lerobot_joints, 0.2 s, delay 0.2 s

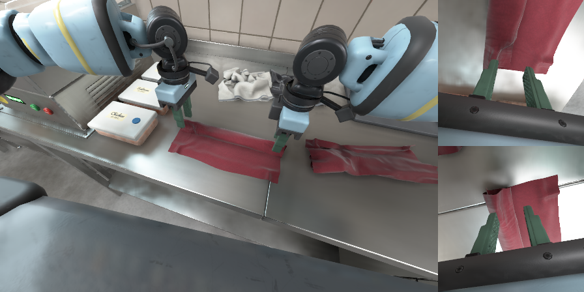R joints 125 27 -91 103 99 -91 -8, 472 -86 63, -5 1 -100, -99 11 5, 37. L joints 130 39 -98 102 -79 89 -35, 501 179 66, -5 0 -100, -99 13 5, 37. Torso joints 381. Base. Head 12 54. Camera 195 14 393, 57 12 -81, 20 -98 0
{"right_j1.pos": 125.1, "right_j2.pos": 27.4, "right_j3.pos": -90.9, "right_j4.pos": 102.9, "right_j5.pos": 98.6, "right_j6.pos": -90.6, "right_j7.pos": -8.0, "right_grip.pos": 33, "left_j1.pos": 130.1, "left_j2.pos": 38.7, "left_j3.pos": -97.6, "left_j4.pos": 101.9, "left_j5.pos": -79.1, "left_j6.pos": 89.1, "left_j7.pos": -34.9, "left_grip.pos": 33, "t1.pos": 380.9, "forward.pos": 0.0, "left.pos": 0.0, "turn_left.pos": 0.0, "pan.pos": 11.5, "tilt.pos": 54.4}

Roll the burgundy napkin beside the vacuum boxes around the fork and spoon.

{"right_j1.pos": 123.6, "right_j2.pos": 26.7, "right_j3.pos": -91.6, "right_j4.pos": 99.3, "right_j5.pos": 97.0, "right_j6.pos": -90.0, "right_j7.pos": -11.0, "right_grip.pos": 33, "left_j1.pos": 128.2, "left_j2.pos": 36.7, "left_j3.pos": -98.0, "left_j4.pos": 96.5, "left_j5.pos": -80.5, "left_j6.pos": 88.3, "left_j7.pos": -38.3, "left_grip.pos": 33, "t1.pos": 380.9, "forward.pos": 0.0, "left.pos": 0.0, "turn_left.pos": 0.0, "pan.pos": 11.6, "tilt.pos": 54.4}
